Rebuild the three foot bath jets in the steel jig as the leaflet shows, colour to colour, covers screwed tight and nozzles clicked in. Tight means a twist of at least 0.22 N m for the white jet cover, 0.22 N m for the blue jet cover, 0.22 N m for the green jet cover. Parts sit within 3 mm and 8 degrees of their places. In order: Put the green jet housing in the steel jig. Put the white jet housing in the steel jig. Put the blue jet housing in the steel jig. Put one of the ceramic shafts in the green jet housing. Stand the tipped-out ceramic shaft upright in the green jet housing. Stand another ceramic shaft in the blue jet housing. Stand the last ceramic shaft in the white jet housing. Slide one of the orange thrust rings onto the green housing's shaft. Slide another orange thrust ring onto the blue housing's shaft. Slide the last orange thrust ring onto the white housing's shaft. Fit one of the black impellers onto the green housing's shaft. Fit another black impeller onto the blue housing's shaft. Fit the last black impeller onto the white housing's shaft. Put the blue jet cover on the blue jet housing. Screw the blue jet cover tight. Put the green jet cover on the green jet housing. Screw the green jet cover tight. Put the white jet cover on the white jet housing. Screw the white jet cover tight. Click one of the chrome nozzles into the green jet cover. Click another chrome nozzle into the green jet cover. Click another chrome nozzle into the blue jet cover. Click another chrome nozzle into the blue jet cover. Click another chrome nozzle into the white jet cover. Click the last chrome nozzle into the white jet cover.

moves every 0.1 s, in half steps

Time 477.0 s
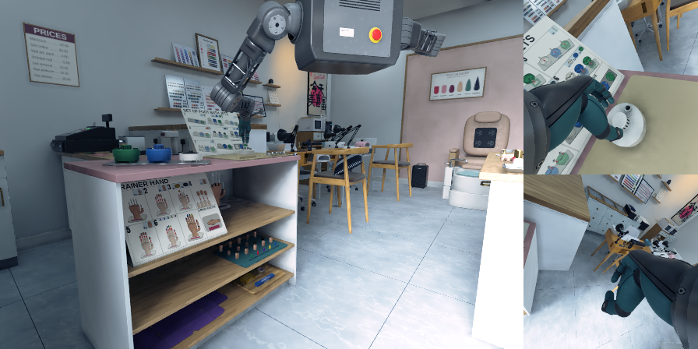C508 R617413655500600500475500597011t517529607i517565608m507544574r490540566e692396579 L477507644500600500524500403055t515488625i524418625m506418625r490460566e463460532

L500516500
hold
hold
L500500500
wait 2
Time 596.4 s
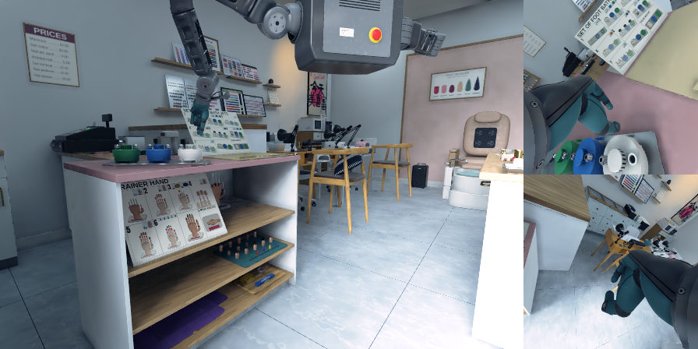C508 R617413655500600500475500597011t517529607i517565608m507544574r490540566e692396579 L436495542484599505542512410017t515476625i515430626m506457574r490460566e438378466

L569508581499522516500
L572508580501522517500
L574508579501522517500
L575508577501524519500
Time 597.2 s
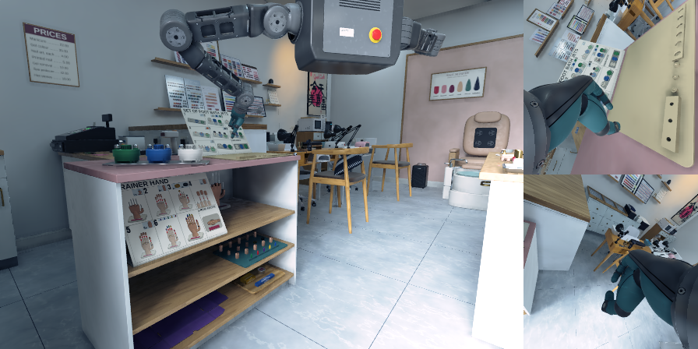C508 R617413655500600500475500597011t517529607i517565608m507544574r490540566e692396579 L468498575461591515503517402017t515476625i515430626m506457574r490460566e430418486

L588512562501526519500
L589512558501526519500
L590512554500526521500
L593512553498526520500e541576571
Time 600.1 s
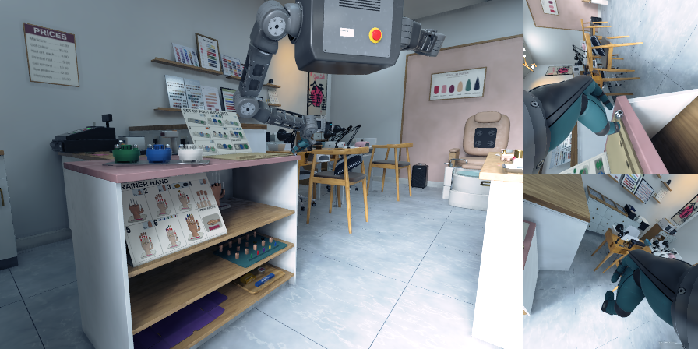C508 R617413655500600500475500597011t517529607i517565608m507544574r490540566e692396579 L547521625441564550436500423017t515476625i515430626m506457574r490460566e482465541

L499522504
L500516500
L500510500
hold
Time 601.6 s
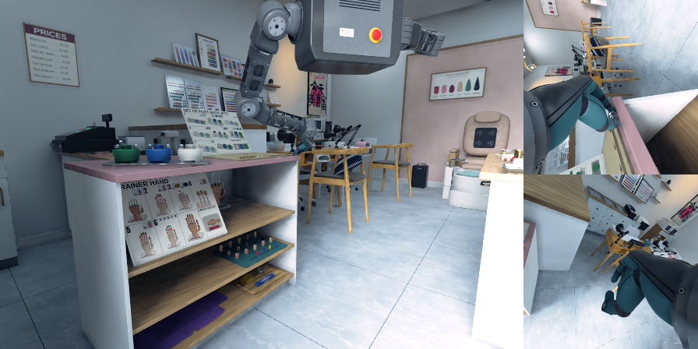C508 R617413655500600500475500597011t517529607i517565608m507544574r490540566e692396579 L547524625442564550435500424006t515469625i516440627m506457574r490460566e483466541

Lt502485495i503515494m500500497r500500497
Lt502484495i502514495
Lt502484495i502515495m500500497r500500497
Lm500500497r500500497
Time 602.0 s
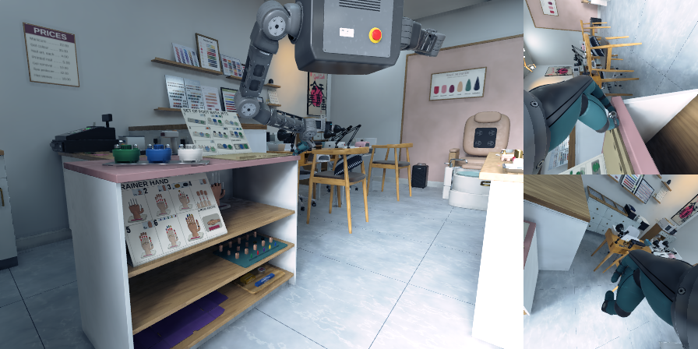C508 R617413655500600500475500597011t517529607i517565608m507544574r490540566e692396579 L547524625442564550435500424005t515468624i516441626m506457571r490460562e483466541

Lm500500497
Lm500500497r500499497
hold
L498492499m500500497r500499497
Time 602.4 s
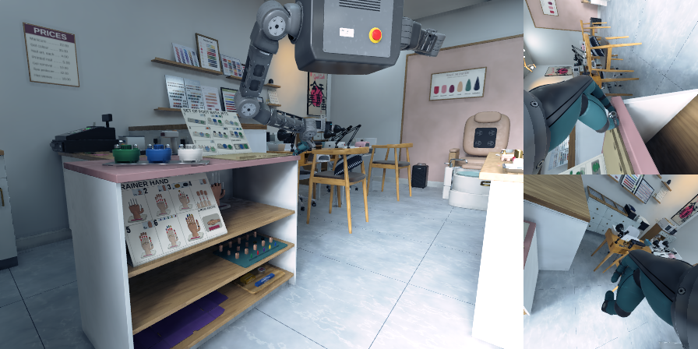C508 R617413655500600500475500597011t517529607i517565608m507544574r490540566e692396579 L547524625442564550435500424005t515468624i516441626m506456567r490459558e483466541

L498480501
L492468506495500496500m500500497r500499498e483484509
L484462510489500488500e468478509
L478466512483500480500e461476505
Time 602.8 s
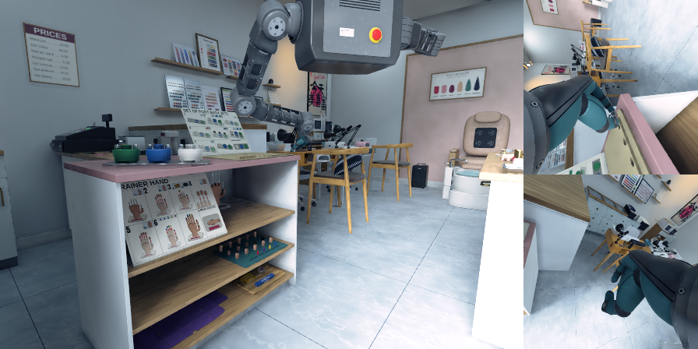C508 R617413655500600500475500597011t517529607i517565608m507544574r490540566e692396579 L545517627446570546435500424005t515468624i516441626m507456564r490458556e479463542

L471478512478500475500m500499498r500499499
L469486514477500472500
L471490514475500472500
L473494513475500472500
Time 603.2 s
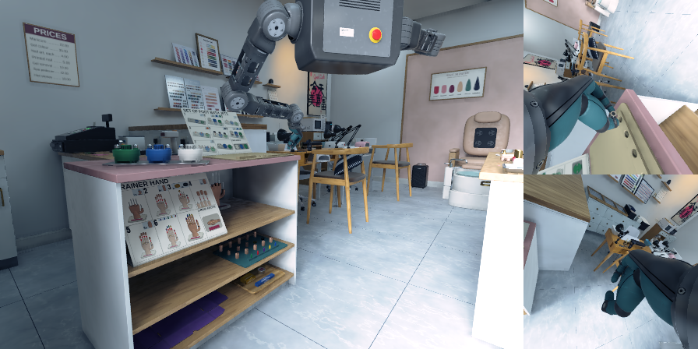C508 R617413655500600500475500597011t517529607i517565608m507544574r490540566e692396579 L539515629462587532435499424005t515468624i516441626m507455563r490457555e471458542

L473496513478500470500
L474498511478500470500
L474496511475500472500
L474496511475500472500
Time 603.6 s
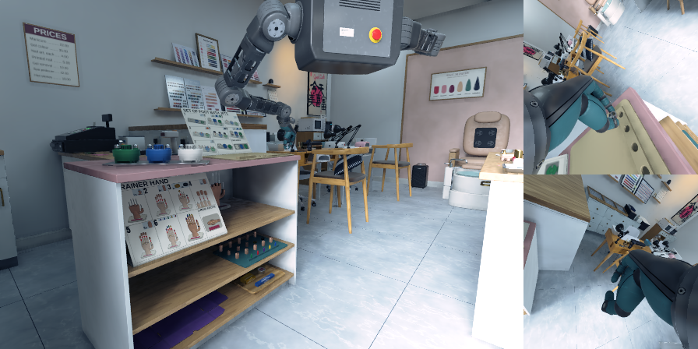C508 R617413655500600500475500597011t517529607i517565608m507544574r490540566e692396579 L534515631482597515435500424005t515468624i516441626m507455562r490457555e465453542

L476496511477500472500
L476498511477500472500
L476498511475498472500
L474498511475498472500
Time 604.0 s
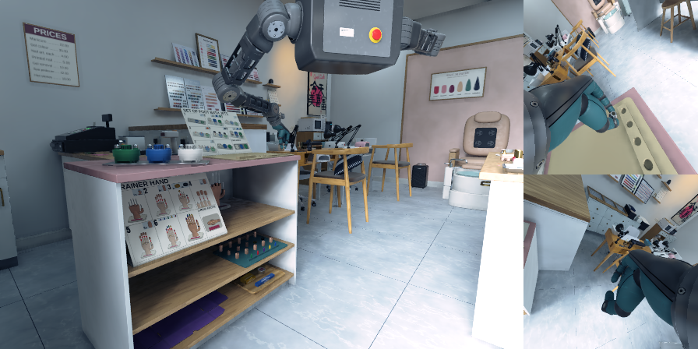C508 R617413655500600500475500597011t517529607i517565608m507544574r490540566e692396579 L529514633502600497435499424005t515468624i516441626m507455562r490457555e462449544

L474500511476500470500
L474500511476500470500
L476500511475500472500t503485495
L476502511477500472500e520500518
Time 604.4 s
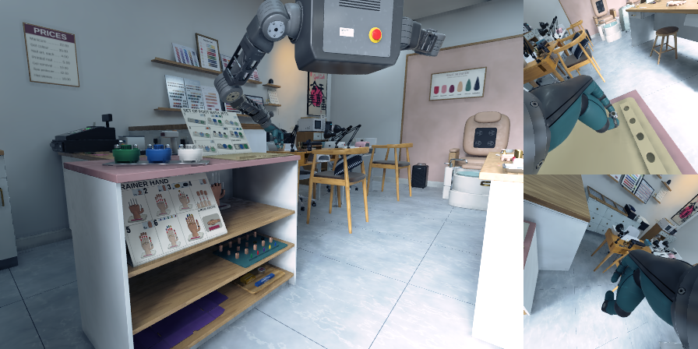C508 R617413655500600500475500597011t517529607i517565608m507544574r490540566e692396579 L525514634521596481435499424005t515468624i516440626m507455562r490457555e464449546

L472504510477500472500
L469506512475500472500
L471516512475500472500
L479526508482500478500
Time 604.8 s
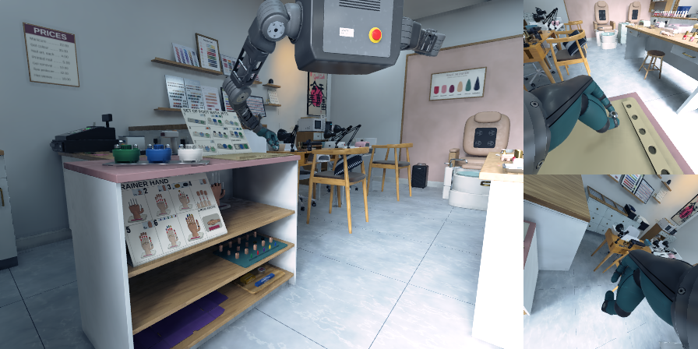C508 R617413655500600500475500597011t517529607i517565608m507544574r490540566e692396579 L519516637542583464435500424005t516468624i516440626m507455562r490457555e472450552

L489534503491500489500
L496532499495500496500
L500524500
L500514500
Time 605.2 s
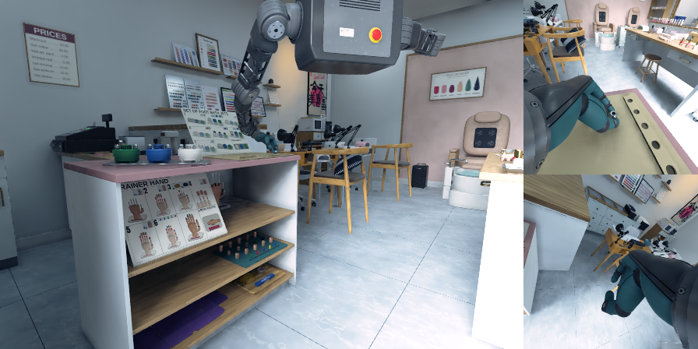C508 R617413655500600500475500597011t517529607i517565608m507544574r490540566e692396579 L518522637545580461435500424005t516468624i516440626m507455562r490457555e481449557

hold
hold
hold
hold
hold
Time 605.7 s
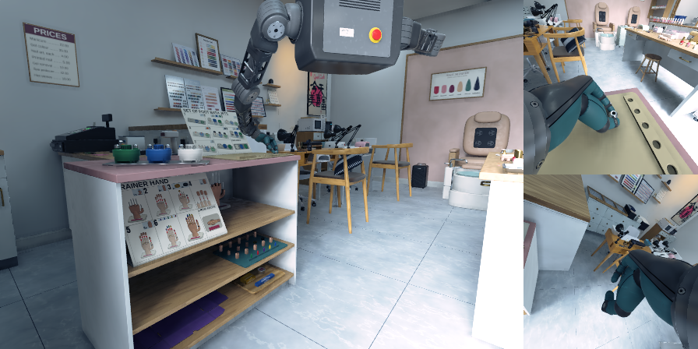C508 R617413655500600500475500597011t517529607i517565608m507544574r490540566e692396579 L518522637545580461435500424005t517468624i516440626m507455562r490457555e482449558

L500502500t500493498i501508498
L500500500t500501500i500501500
Lt500502500i500498500
Lt500504500i499496500
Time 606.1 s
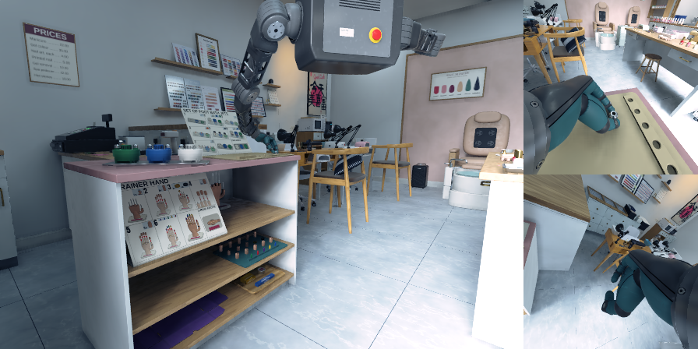C508 R617413655500600500475500597011t517529607i517565608m507544574r490540566e692396579 L518522637545580461435499424008t517470624i516439626m507455562r490457555e482449558

Lt500508500i500490499m500500502r500501503
L500498500t499507500i499491499m500503504r500501505
L500488500t499503500i500495499m500501507r500501505
L498478501502498501500i499499500m500500506r500501505
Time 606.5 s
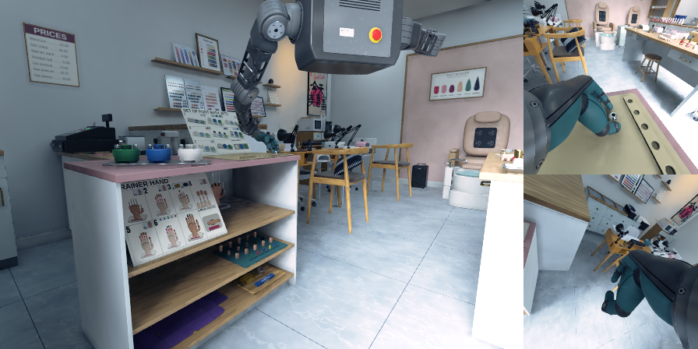C508 R617413655500600500475500597011t517529607i517565608m507544574r490540566e692396579 L518520637545580461435499424018t516476624i515430625m507457568r490458560e480449557

L498476501507494511500t499499500m500500506r500501505
L500480500513492521500m500500505r500501504
L501484496516490524500i500501500r500501503
L503486497518488524500
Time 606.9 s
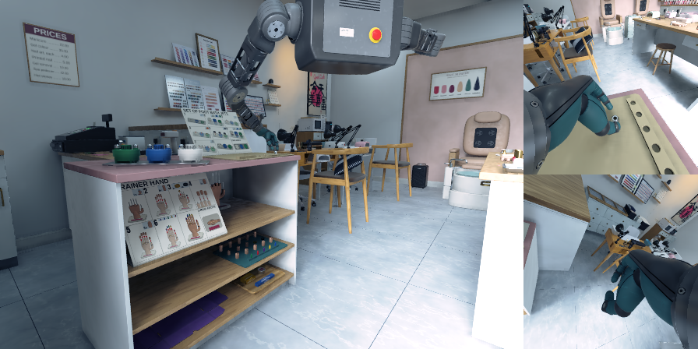C508 R617413655500600500475500597011t517529607i517565608m507544574r490540566e692396579 L517516637534590472440498420017t515476624i515430625m507457573r490460565e469450549

L503488497517488526500e450484472
L505490497517488526500e458478481
L504488499518488524500
L503488497516488524500
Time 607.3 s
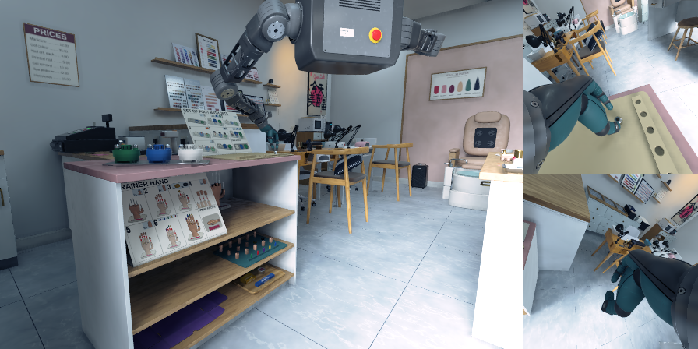C508 R617413655500600500475500597011t517529607i517565608m507544574r490540566e692396579 L518514637518597487449498414017t515476624i515431625m507457574r490460566e460446545

L504490495515488525500
L504490495517488526500
L502494492515490521500
L502498494510492516500
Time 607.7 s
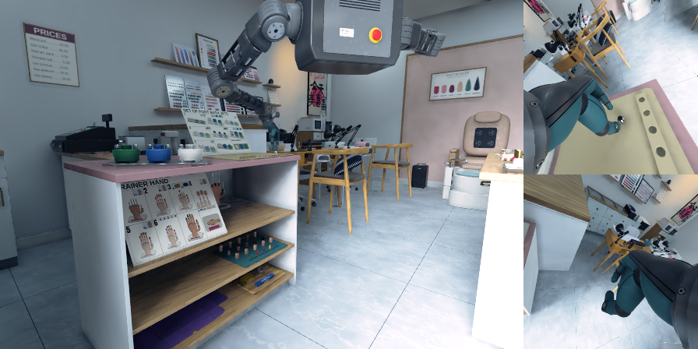C508 R617413655500600500475500597011t517529607i517565608m507544574r490540566e692396579 L518513636502600499456500410017t515476624i515431625m507457574r490460566e456444542

L501506498
L502510501
L500508500
hold
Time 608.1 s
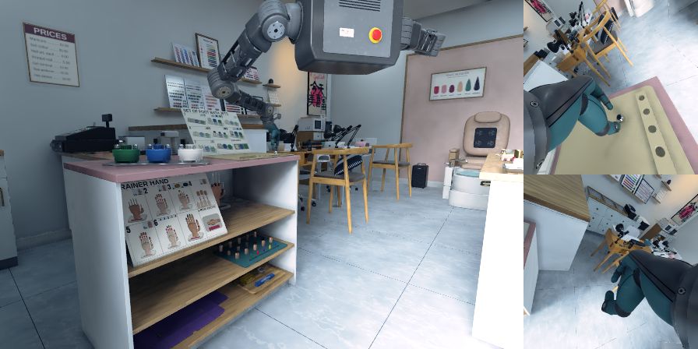C508 R617413655500600500475500597011t517529607i517565608m507544574r490540566e692396579 L518514635500600500457500410017t515476624i515431625m507457574r490460566e457445542

hold
L500500500
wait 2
L504508501
L508518500
L508526500
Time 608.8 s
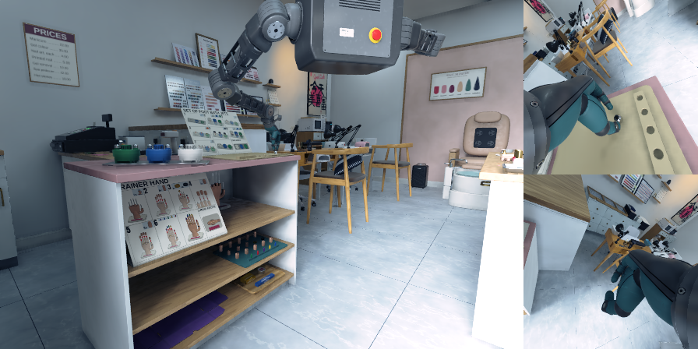C508 R617413655500600500475500597011t517529607i517565608m507544574r490540566e692396579 L519516636500600500457500410017t515476624i515431625m507457574r490460566e458446542

L502528499
L501524498
L500518500
hold
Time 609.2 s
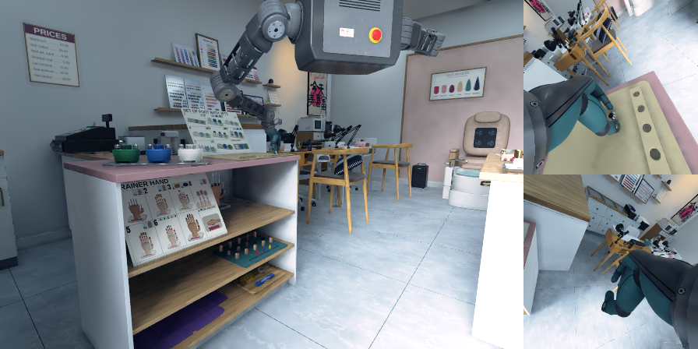C508 R617413655500600500475500597011t517529607i517565608m507544574r490540566e692396579 L519521636500600500457500410017t515476624i515431625m507457574r490460566e459448542

hold
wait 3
Lt500495500i500505500
L498500499
Lt500495500i500505500
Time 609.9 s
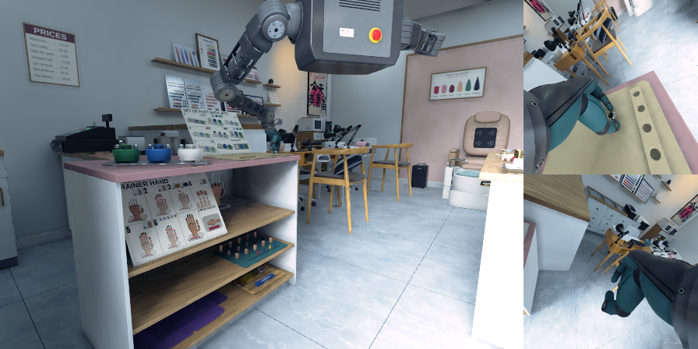C508 R617413655500600500475500597011t517529607i517565608m507544574r490540566e692396579 L519521636500600500457500410012t515472624i515434626m507457574r490460566e459448542

Lt500495500i501505500
Lt500496500i501505500
Lt500496500i501505500
Lt500498499i500503499
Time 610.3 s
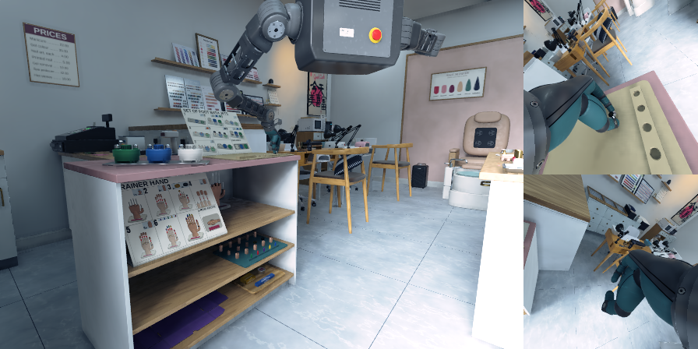C508 R617413655500600500475500597011t517529607i517565608m507544574r490540566e692396579 L519521636500600500457500410006t515469625i516438626m507457574r490460566e459448542

Lt500494498i500506498m500500499r500500499
Lt501490496i501510496m500500497r500500497
Lt501488496i502511496
Lm500500497r500500497
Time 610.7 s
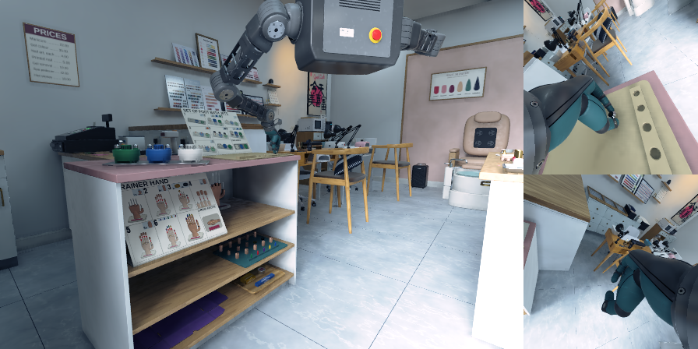C508 R617413655500600500475500597011t517529607i517565608m507544574r490540566e692396579 L519521636500600500457500410005t515468624i516439625m507457571r490460563e459448542

Lt501489497m500500497r500500497
Lm500500497
Lm500500497r500499497
hold
Lm500500497r500499497
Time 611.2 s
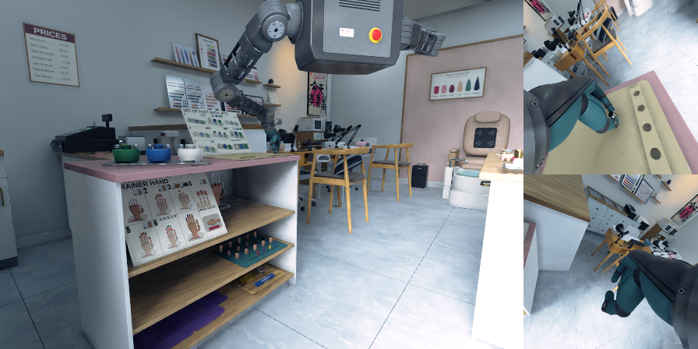C508 R617413655500600500475500597011t517529607i517565608m507544574r490540566e692396579 L519521636500600500457500410005t515468624i516439625m507456567r490459559e459448542

hold
Lm500500497r500499498
hold
hold
